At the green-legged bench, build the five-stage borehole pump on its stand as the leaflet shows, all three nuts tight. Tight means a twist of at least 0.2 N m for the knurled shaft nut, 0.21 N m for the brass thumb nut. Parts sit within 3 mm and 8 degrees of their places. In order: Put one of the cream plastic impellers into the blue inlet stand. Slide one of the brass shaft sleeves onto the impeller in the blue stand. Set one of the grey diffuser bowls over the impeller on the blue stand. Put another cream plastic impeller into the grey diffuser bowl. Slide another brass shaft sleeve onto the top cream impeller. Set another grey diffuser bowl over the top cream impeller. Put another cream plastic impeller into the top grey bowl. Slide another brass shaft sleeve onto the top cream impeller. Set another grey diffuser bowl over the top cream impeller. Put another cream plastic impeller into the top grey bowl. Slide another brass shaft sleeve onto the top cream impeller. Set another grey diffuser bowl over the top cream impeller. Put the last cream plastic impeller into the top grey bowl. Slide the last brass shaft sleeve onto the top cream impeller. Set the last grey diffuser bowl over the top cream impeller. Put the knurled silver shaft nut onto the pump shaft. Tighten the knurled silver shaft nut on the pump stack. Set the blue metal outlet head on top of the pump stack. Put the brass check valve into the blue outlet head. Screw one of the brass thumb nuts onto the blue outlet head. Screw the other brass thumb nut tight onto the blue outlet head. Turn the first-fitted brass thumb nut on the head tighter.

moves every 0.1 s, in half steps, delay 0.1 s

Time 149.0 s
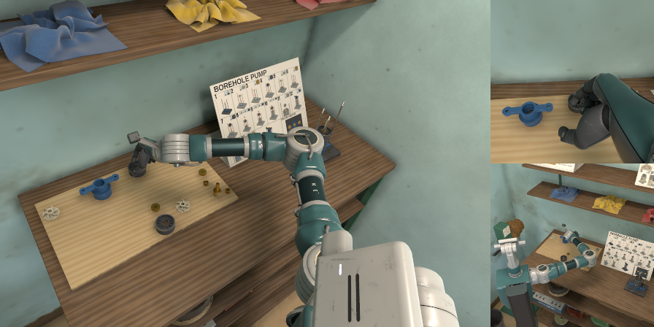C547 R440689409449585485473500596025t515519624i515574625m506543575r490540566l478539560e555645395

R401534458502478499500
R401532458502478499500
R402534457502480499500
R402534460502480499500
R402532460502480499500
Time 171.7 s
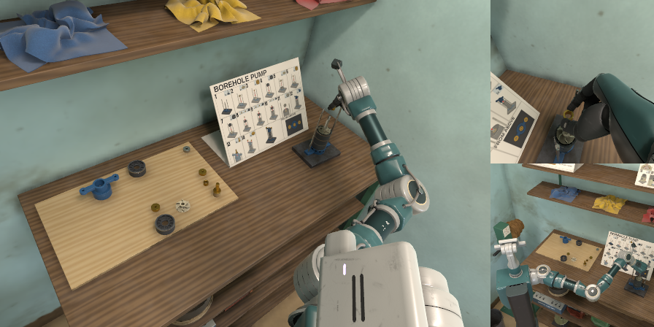C547 R600668478471586541582500557005t516532625i515561625m507544566r490542559l479540553e619653368

R498524497
R498520497
R498520497
R498522497
R496526498
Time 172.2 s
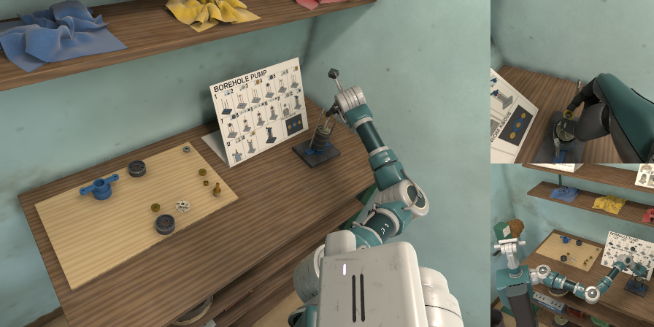C547 R600675478471586541582500557005t516532625i515561625m507544566r490542559l479540553e619656367

R496530498
R496538498e496518501
R498544497e496524498
R498542497
R498530497
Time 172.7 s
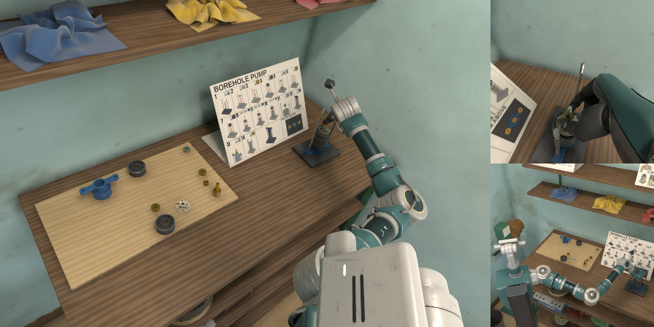C547 R600685478471586541582500557005t516532625i515561625m507544566r490542559l479540553e620660365

R498516497t500503499i500497499
R496506498t499500500i500499500
Rt500499500i500501500
Rt500498500i500502500
Rt500498500i500502500
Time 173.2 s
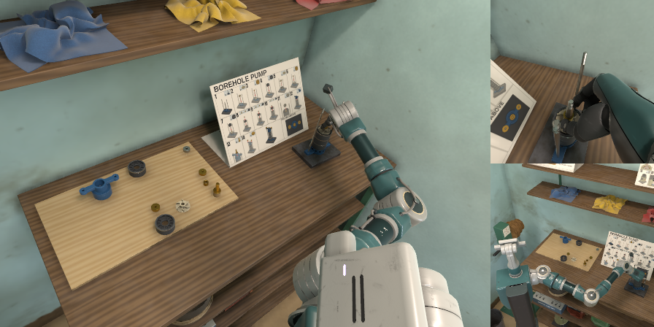C547 R600688478471586541582500557007t516531625i515562625m507544566r490542559l479540553e620661365

Rt500497500i499503500
Rt500497500i500502500m500500502r500499501l500500501
Ri500502500m500500505r500498503
Rt500499500r500498504l500499502
Rm499500505r500498503
Rm499500502r500500502l500500502
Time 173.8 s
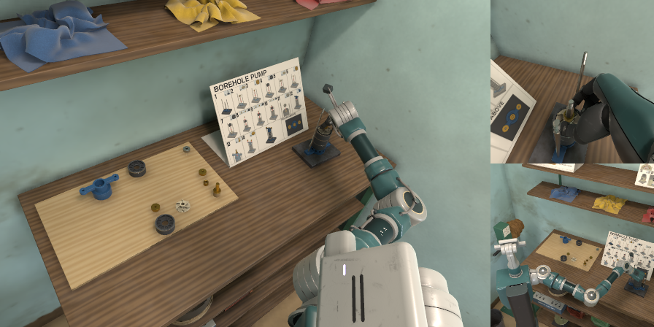C547 R600688478471586541582500557012t516527625i515565625m507544571r490540562l479540555e620661365

Rm499500502r500500502l500500502
Rm500500502
Rr500500502l500500502
hold
Rl500500502
hold
R498498497
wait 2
R501478492
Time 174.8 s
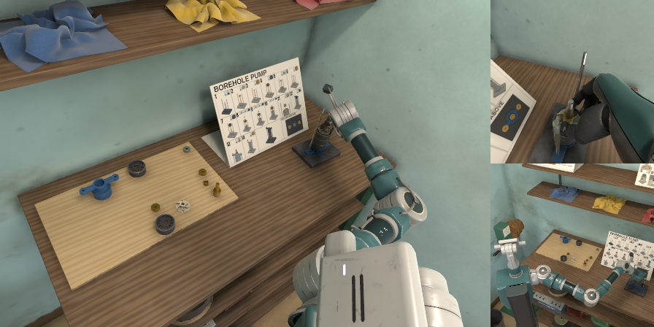C547 R600688477471586541582500557012t516527625i515566625m506543574r490540566l478540559e620661365

R507456485
R509426479e506480498
R508408474e504476502
R491398477500498500500e499468508
R467404482t500498500i500503500e490466517
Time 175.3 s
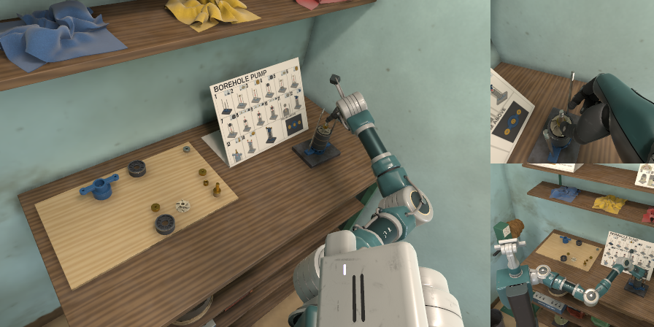C547 R602675474471586541582500557012t516527625i515566625m506543574r490540566l478540559e622657363

R430436479501496502500t499493500i499508500e485478521
R403476471501496502500t499487500i499513500e482496520
R389506466503496500500t500483500i500516500e485504516
R389518466504494502500t500484500i500516500e483506517
R391526465e481508518
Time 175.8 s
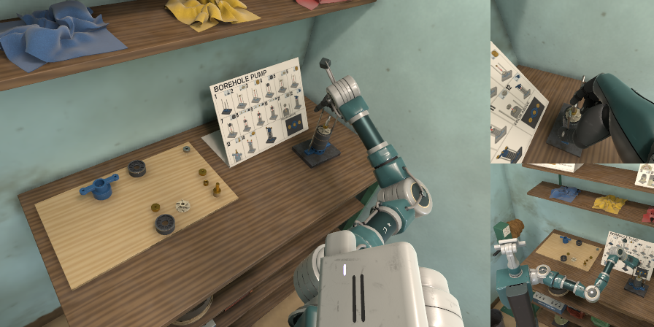C547 R585662468470586542581500559030t515516625i515578626m506544574r490540566l478540559e620653367

R392530467502494503500e476508522
R392532467501494502500e473508524
R394532466501494502500e472502525
R393534464501494502500e467500529
R392534467502494503500e463496531
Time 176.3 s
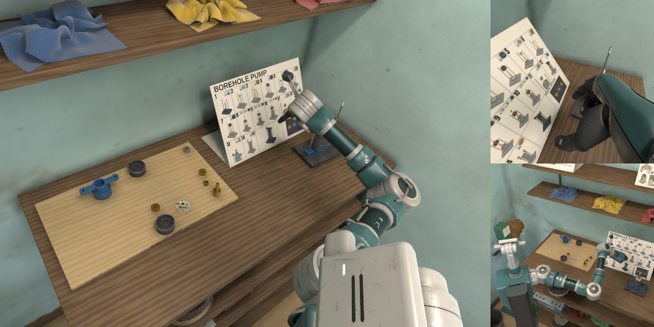C547 R557670460466584542578500563046t515505625i515589626m506544574r490540566l478540559e614655372

R392534467502496503500e460492534
R394532466501496502500e453490537
R394532466503494500500e444492538
R394532466504494502500
R394534466502494503500
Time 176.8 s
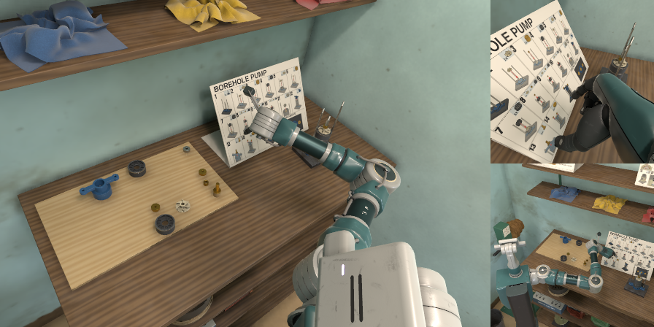C547 R530678452463583543575500566046t515505625i515589626m506544574r490540566l478540559e603653381

R395534465502494503500
R395532465
R394532466501494502500
R394532466502494503500
R395532465502494503500
